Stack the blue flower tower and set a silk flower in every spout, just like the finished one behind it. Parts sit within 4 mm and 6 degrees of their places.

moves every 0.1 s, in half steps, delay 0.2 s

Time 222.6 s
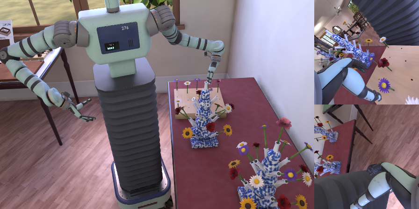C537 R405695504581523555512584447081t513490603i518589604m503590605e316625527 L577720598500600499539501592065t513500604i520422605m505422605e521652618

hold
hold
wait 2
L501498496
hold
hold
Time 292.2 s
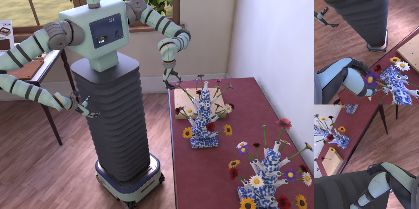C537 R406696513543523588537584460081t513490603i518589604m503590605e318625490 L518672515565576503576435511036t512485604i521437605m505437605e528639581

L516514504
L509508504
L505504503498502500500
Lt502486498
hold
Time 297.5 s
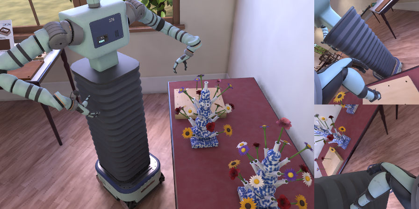C537 R406696514543523588537584460081t513490603i518589604m503590605e318625490 L530710618500600499592500538062t513498605i520423605m505423605e498646666

hold
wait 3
L500498498
L501498496
hold
hold
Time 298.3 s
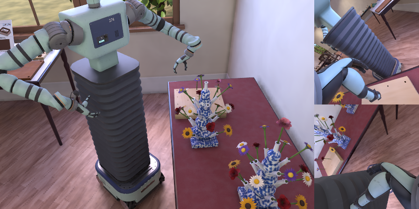C537 R406696514543523588537584460081t513490603i518589604m503590605e318625490 L530710619500600500592500538062t513498605i520423605m505423605e498646666

hold
B502503493
B507509478
B513515461
B518520448
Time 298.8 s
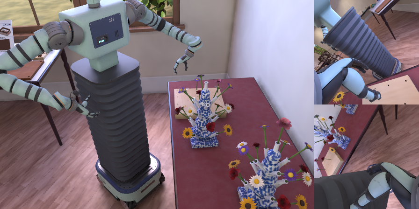C537 R406696514545522586536584459081t513490603i518589604m503590605e318625493 L532709615500600500593500536062t513498605i520423605m505423605e503646664

B521523441
B520523442
B517520449
B513515462
B507508481
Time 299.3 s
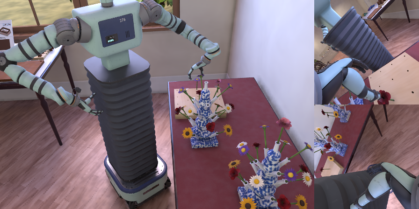C537 R412695518562523575526584453081t513490603i518589604m503590605e319625516 L557711592499600500599501516062t513498605i520423605m505423605e536646645

hold
hold
hold
hold
hold
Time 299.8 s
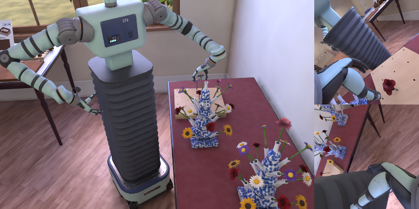C537 R411696519564522573525584452081t513490603i518589604m503590605e320625520 L558710587500600500599500512062t513498605i520423605m505423605e541646642

hold
hold
hold
hold
L496524500
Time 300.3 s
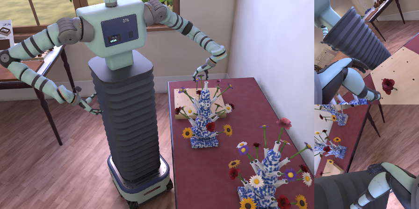C537 R412696519564523573525584452081t513490603i518589604m503590605e320625519 L559710587500600500599501512062t513498605i520423605m505423605e541646642

L496550500
L498554500
L500546498
L498526498500500498500
hold
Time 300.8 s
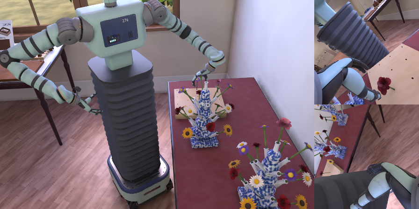C537 R412696519564523573525584452081t513490603i518589604m503590605e320625519 L558721587499600500599501512062t513498605i520423605m505423605e538653637

hold
hold
L502532500t500497500i500502500m500503500
L504566498t500495500i500505500m500505500
L504576496
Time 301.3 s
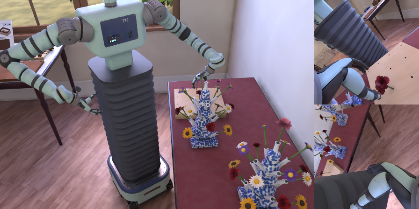C537 R412696519564523573525584452081t513490603i518589604m503590605e320625519 L558725587500600500599500512062t513498605i520423605m505424605e537655636

L502574498t500499500i500499500m500501500e480540455
L498560498t500495500i500502500m500502500
L498542498t500498500i500502500
L500524500502500498500t500496500m500502500
L500512500t499500500
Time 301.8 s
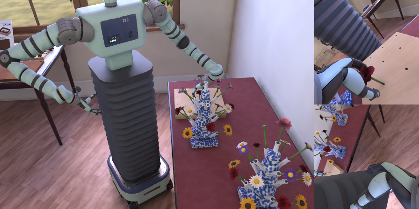C537 R412696519564523573525584452081t513490603i518589604m503590605e320625519 L558744587499600500599501512052t513492605i520428605m505428605e533664625

hold
Lt500501500
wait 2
Lt500495500i500505500m500505500
hold
Li500505500m500505500
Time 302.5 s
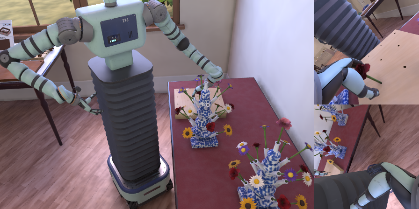C537 R412696519564523573525584452081t513490603i518589604m503590605e320625519 L558745587500600500599500512049t513491605i520430605m505430605e533664624

Lt500496500i500505500m500505500
Lt500496500i500505500m500505500
Lt500496500i500505500m500505500
Lt500496500i500506500m500505500
Lt500496500i500505500m500505500
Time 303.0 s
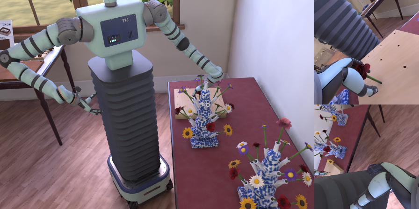C537 R412696519564523573525584452081t513490603i518589604m503590605e320625519 L558745587500600500599500512034t513485605i520438605m505438605e533664624

Lt500496500i500506500m500505500
Lt500495500i500506500m500505500
Lt500495500i500506500m500505500
Lt500495500i500506500m500505500
Lt500495500i500506500m500505500
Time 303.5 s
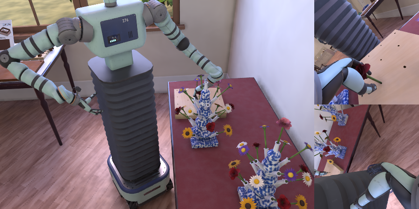C537 R412696519564523573525584452081t513490603i518589604m503590605e320625519 L558745587500600500599500512021t513479605i520446606m505445605e533664624

Lt500495500i500506500m500505500
Lt499500500i500501500m500505500
Lt500501500m500506500
Lm500506499
Lm500506500
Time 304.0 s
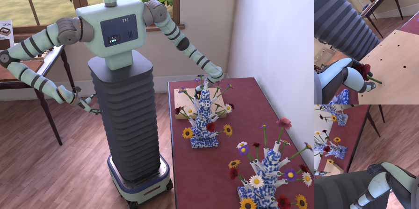C537 R412696519564523573525584452081t513490603i518589604m503590605e320625519 L558745587500600500599500512013t512477605i520450606m505453606e533664624

Lt500493499i499504499m500501499
Lt501491498i499505499m500500499
hold
Li500505499m500501500
L500494500t500495499m500501500
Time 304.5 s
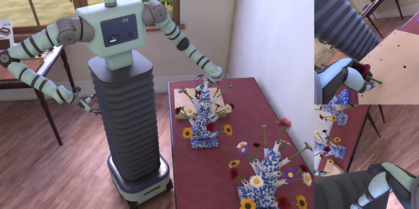C537 R412696519564523573525584452081t513490603i518589604m503590605e320625519 L558745587500600500599500512007t513473604i520452606m505457604e533664624

L500486500
L500478500
L500474500
L500470500
L500468500
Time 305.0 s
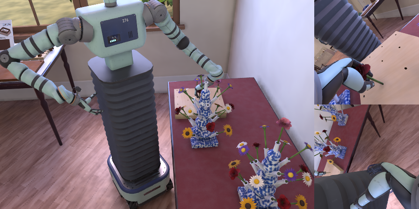C537 R412696519564523573525584452081t513490603i518589604m503590605e320625519 L558742587500600500599500512005t512472604i521452606m505457604e533663627

L500462500
L502450498
L500440494492500500500
L498432488480500501500
L493432478472500501500e487486535
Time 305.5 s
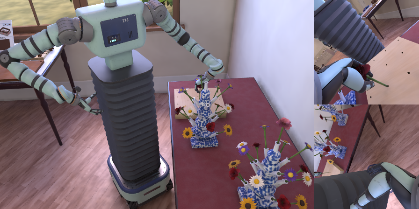C537 R412696519564523573525584452081t513490603i518589604m503590605e320625519 L558730587501600498599499512005t512472604i521452606m505457604e535658634

L489438464466500501500
L484444453464500501500
L484446447464500499500
L486450443462500499500
L486454441462500501500
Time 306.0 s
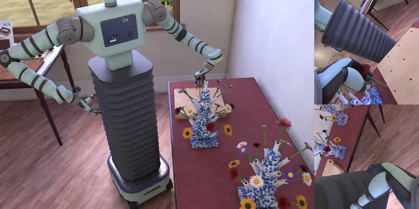C537 R412696519564523573525584452081t513490603i518589604m503590605e320625519 L556714577502596472599501512005t512472604i521452606m505457604e532656640

L486462437462500501500
L485474433462500499500
L488490440470500499500
L494510456480500499500
L499518472490500500500
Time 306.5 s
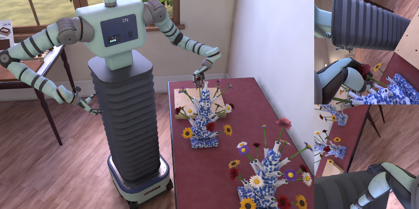C537 R412696519564523573525584452081t513490603i518589604m503590605e320625519 L552704558503579439599504511005t512472604i521452606m505457604e525663636

L499512486
Lt502496499
hold
hold
L502502498
